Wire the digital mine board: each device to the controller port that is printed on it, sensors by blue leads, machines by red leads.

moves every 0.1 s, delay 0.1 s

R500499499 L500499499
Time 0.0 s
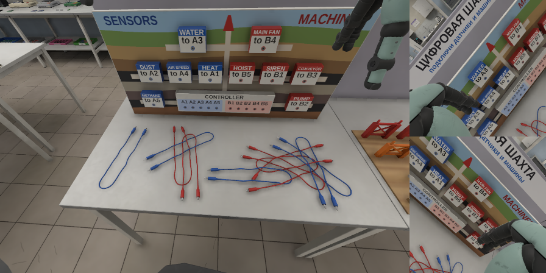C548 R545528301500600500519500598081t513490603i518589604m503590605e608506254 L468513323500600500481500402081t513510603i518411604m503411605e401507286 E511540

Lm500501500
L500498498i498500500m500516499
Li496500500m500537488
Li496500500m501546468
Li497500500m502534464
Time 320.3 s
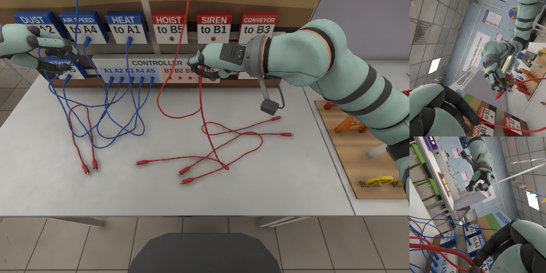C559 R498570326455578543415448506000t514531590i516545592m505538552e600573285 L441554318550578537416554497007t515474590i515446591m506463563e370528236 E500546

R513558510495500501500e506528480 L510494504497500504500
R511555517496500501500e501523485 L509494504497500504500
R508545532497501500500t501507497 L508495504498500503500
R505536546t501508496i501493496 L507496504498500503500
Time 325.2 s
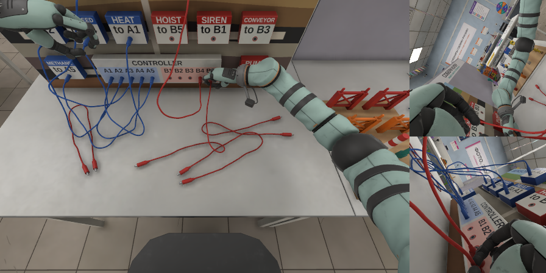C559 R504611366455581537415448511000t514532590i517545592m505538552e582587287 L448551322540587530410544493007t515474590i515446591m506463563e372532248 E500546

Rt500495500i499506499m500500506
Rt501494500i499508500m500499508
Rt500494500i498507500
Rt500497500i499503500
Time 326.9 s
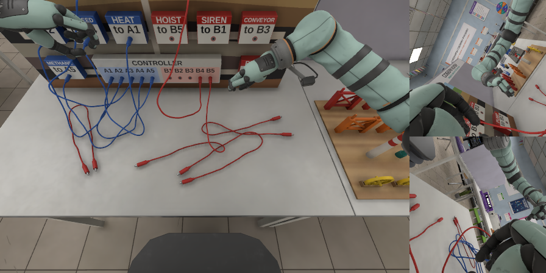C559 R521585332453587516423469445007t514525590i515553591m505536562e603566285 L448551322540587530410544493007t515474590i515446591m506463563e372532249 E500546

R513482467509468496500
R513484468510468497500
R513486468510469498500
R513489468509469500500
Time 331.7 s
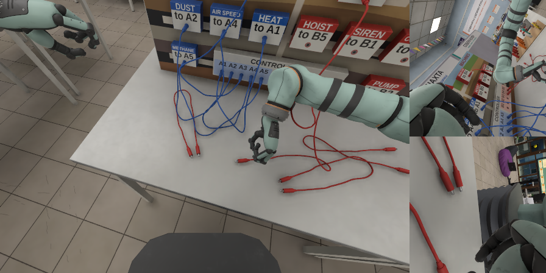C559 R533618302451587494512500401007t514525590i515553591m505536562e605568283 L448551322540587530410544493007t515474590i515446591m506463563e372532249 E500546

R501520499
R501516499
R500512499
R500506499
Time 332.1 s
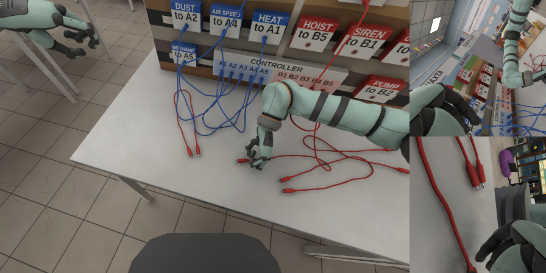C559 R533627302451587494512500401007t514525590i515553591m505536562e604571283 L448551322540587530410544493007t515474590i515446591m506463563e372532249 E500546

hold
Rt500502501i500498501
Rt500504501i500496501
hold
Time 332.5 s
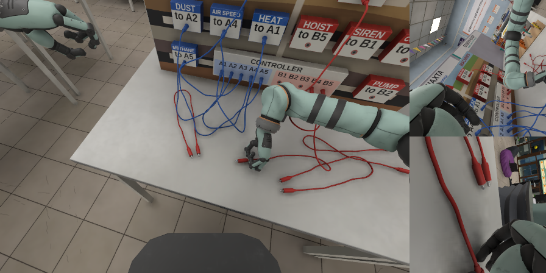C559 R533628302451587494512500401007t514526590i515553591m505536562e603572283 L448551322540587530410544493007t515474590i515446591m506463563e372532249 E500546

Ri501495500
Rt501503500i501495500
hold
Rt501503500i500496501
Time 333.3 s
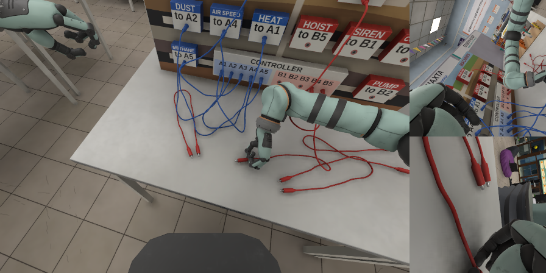C559 R533628302451587494512500401000t514531591i516546592m505536562e603572283 L448551323540587530410544493007t515474590i515446591m506463563e372532249 E500546

Rt502512494i502489494
R501499499m500500497
R501492499m500500497
R501482500
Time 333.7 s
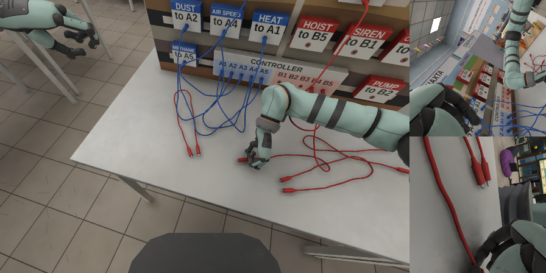C559 R533628302451587494512500401000t515532590i517545591m505536559e603572283 L448551322540587530410544493007t515474590i515446591m506463563e372532249 E500546

R501469499t501507497i501493497m500500497
R500461498t500504498i500496498
R500463498t500505498i499495498m500500497
R500470499t501507497i499494497
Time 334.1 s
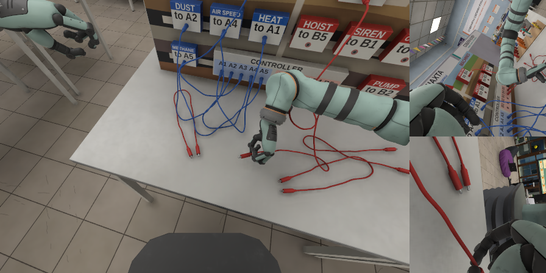C559 R533616302451587495512500401000t515532590i518545591m505536556e605566283 L448551322540587530410544493007t515474590i515446591m506463563e372532249 E500546

R501483500t501508496i501493496m500501498
Rt502509495i502491495
Rt501506497i501494497m500501499
Rt501505498i501495498
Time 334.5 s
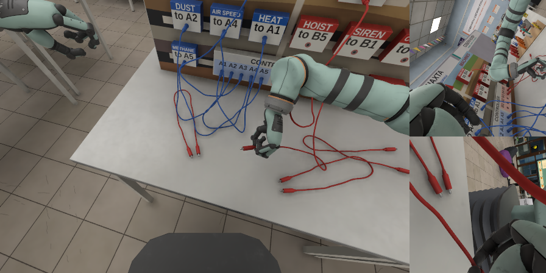C559 R533609302451587494512500401000t514532590i516545591m505537553e606563284 L448551322540587530410544493007t515474590i515446591m506463563e372532249 E500546

hold
hold
Rt501506497i500495497
R500499498
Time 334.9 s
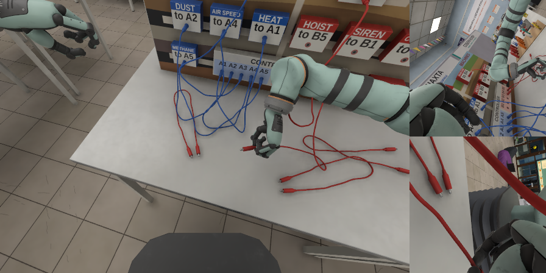C559 R533609302451587494512500401000t514531591i517545592m505538553e606563284 L448551322540587530410544493007t515474590i515446591m506463563e372532249 E500546

hold
hold
R501499499
hold
R501489499 L503497499500499501500
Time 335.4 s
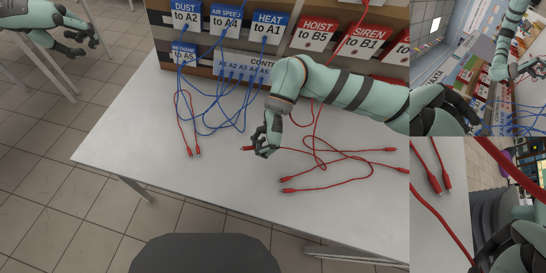C559 R533609302451587494512500401000t514532591i516545592m505538553e606563284 L448551322540587530410544493007t515474590i515446591m506463563e372532249 E500546

R501471499499502500500 L507495501499497501500
R502455500497506499500 L513492502498495502500
R504446500494511498500i501494497 L518489504497494503500
R506447501490517498500t501508496i501493496 L521487505497492504500
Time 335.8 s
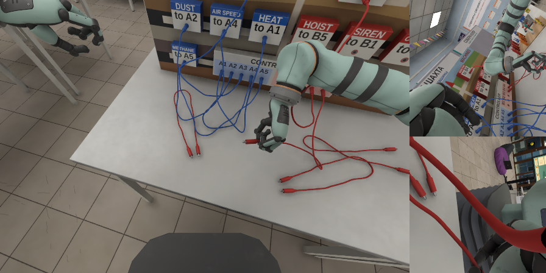C559 R534594302451587495505497400000t514532591i516545592m505538553e608556283 L452549323536589530410541487007t515474590i515446591m506463563e373531253 E500546

R508455503486523498500t502509495i502492495 L523486506497491504500
R510465504484525499500t502510495i502491495 L524485506496491503500
R511474506484526500500t502511494i502490494 L524485506496491503500
R511481507484526502500t502512493i502489493 L523486506496490503500
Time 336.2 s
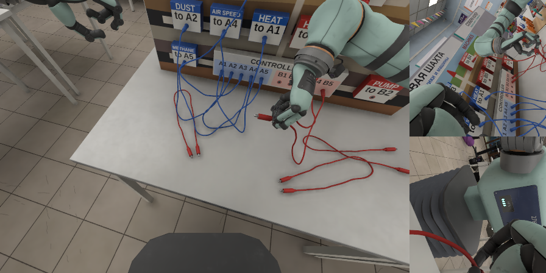C559 R537577304452587493471477407000t514532590i516545592m505538553e614553278 L462544327527592528410535473007t515474590i515446591m506463563e379528262 E500546

R511486507485526504500 L523486505496490503500
R512490508485526505500 L522486505496491503500
R513493510485526507500t501510494i501491494 L522486506495491503500
R513495511487525509500t501509495i501492495e515512477 L523486506495490502500
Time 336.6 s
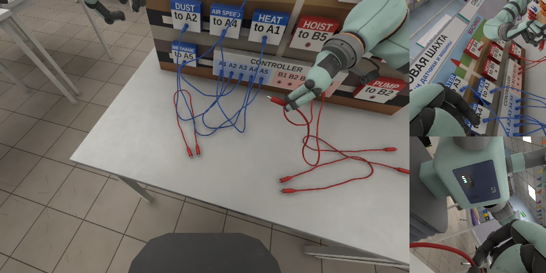C559 R542571308444583494440455434000t514532590i517545592m505538553e621556269 L471538330518595525414528458007t515474590i515446591m506463563e387522271 E500546

R513496512488525510500t501508496i500493496 L523486506496490502500
R513498513489525511500t501507497i501494497 L522487506496491503500e527493523
R513499514490525513500t502508496i502493496 L522486506496491503500e532517536
R514501516492525514500t502509495i502492495e505508487 L521486507495490501500e537531541
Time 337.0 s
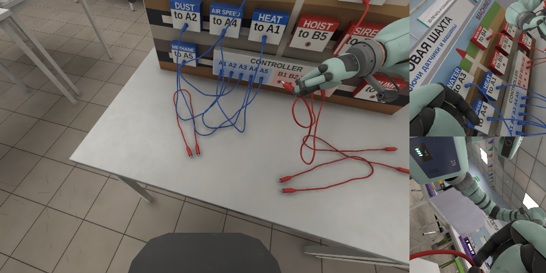C559 R547570314433574502430437466000t514532591i516545592m505538553e626559260 L480533333512597520419521445007t515474590i515446591m506463563e395518278 E500546

R515503518494526515500t502510494i501490494e508515475 L520487508494490500500e539523533
R515503519496526516500t501511494 L520486507495490501500e538509523
R515504521498525517500t502512494i500489493 L521487505495490501500e538502518
R516504527500525516500 L520487504496491501500e535498513
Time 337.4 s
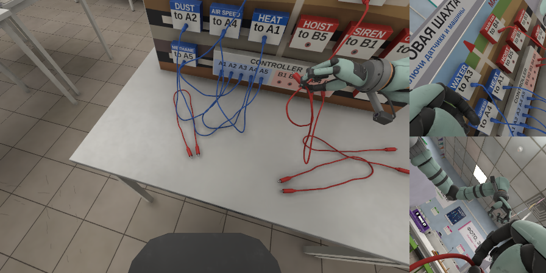C559 R554571324422556527443418503000t514532590i516545592m505538553e630568247 L491527336507599512429513430007t515474590i515446591m506463563e415526294 E500546

R518506533502526516500 L517489505496492501500e531496509
R518507538503524515500 L514491505497493500500e525497506
R518506543504520512500 L511492504497494500500e522496504
R514503541504514508500 L509492503498495500500e517497502
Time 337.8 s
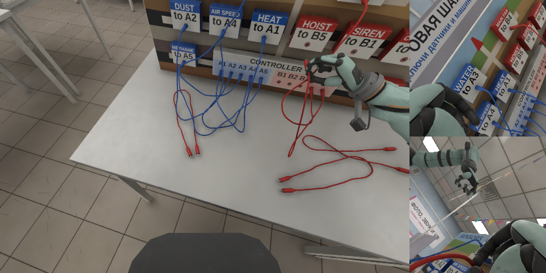C559 R562573339425539553465408517000t514532590i516545592m505538553e626581245 L498523339505600506437508423007t515474590i515446591m506463563e425525296 E500546

R509501533503508504500 L508493502499495500500e515495501
R504499520502504502500 L505495500499497500500e511497501
R500497507
Rt502510495i502490494
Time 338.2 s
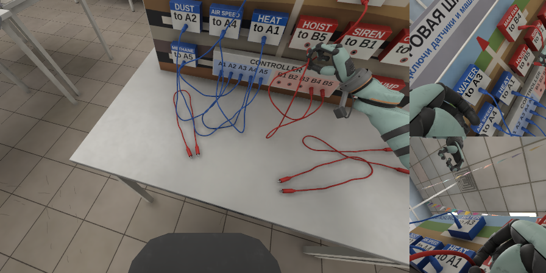C559 R567575354430530565475405518000t514532590i516545592m505538553e619588252 L502521340504600503443505418007t515474590i515446591m506463563e431522297 E500546

R498497499t501507497i501494496
Rt502505497i501495497
hold
hold
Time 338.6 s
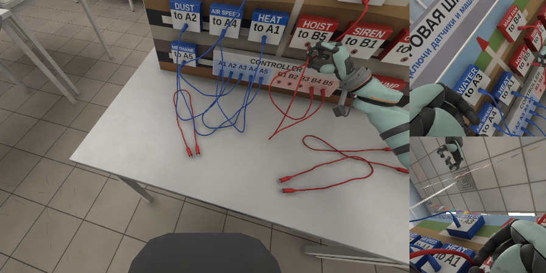C559 R567575354430530565475405518000t514532590i516545592m505538553e619588252 L502521340505600503443505418007t515474590i515446591m506463563e431522297 E500546

R498497499 L497498499
L496498499
R498498499
hold
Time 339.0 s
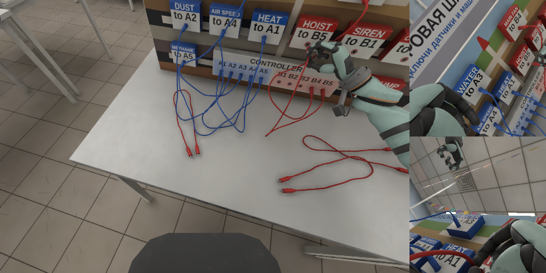C559 R567574354430530565475405518000t514532590i516545592m505538553e619588253 L501521340505600503443506418007t515474590i515446591m506463563e431522297 E500546

hold
hold
hold
hold
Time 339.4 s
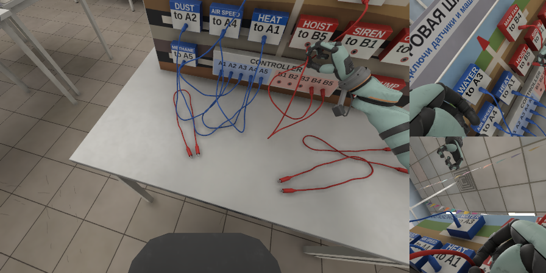C559 R567575354430530565475405518000t514532590i516545592m505538553e619588253 L501521340505600503442505418007t515474590i515446591m506463563e431522297 E500546

hold
hold
hold
R499498500 L489519497504505491500e484545508
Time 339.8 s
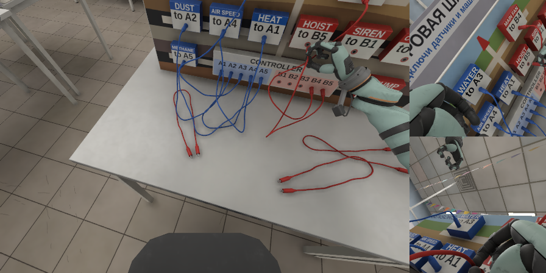C559 R567575354430530565475405518000t514532590i516545592m505538553e619588253 L501521340505600503442505418007t515474590i515446591m506463563e431522297 E500546

R499499500 L477539496507510481500e468587509
R497499501 L469546498508512478500e466596498
R497498501 L470546498507513478500
L474545496506514478500
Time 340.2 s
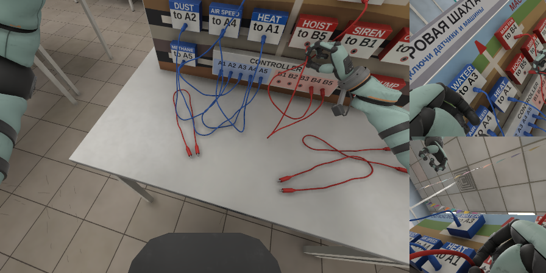C559 R567575355430530565475405518000t514532590i516545592m505538553e618588253 L494534339527596510436526427007t515474590i515446591m506463563e420551298 E500546

R500499499 L476543496506515480500
L480536497505512483500
R499499500 L485527498503509487500
L491514499
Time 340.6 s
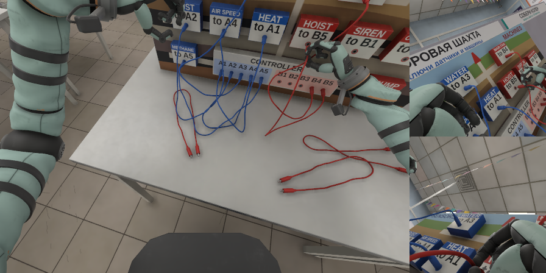C559 R567575355430530565475405518000t514532590i516545592m505538553e618588253 L485552339557582510435552444007t515474590i515446591m506463563e414584286 E500546

R500499499 L497503499500501498500
hold
L500499499
hold
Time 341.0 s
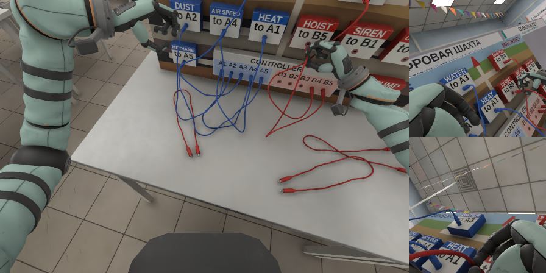C559 R567575355430530565475405518000t514532590i516545592m505538553e618589254 L483556338562578508436556447007t515474590i515446591m506463563e414590283 E500546

hold
hold
R500498501
R500498504
R501499504
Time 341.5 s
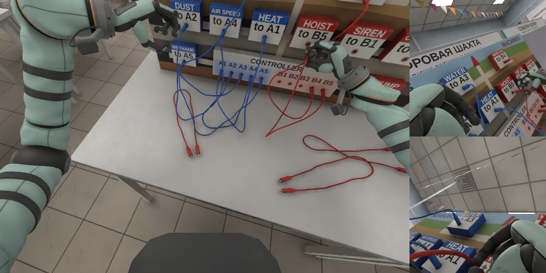C559 R567575356430530565475405518000t514532590i516545592m505538553e618588254 L483556339562578508436556447007t515474590i515446591m506463563e414590283 E500546

R501498504
R502497505
R503497507
R503498508t501507497i501493496
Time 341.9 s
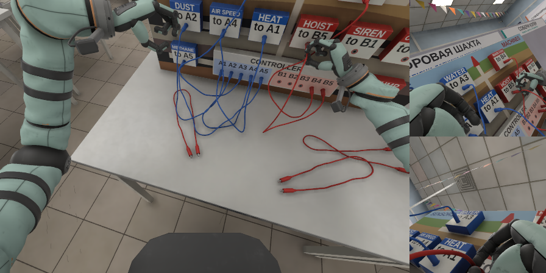C559 R568575358430530565475405517000t514532590i516545592m505538553e617588256 L483556339562578508436556447007t515474590i515446591m506463563e414590283 E500546

R503499508t501508497i501492496
R502500507t501510496i502491495
Rt501511495i502490494
Rt501512495i502490494
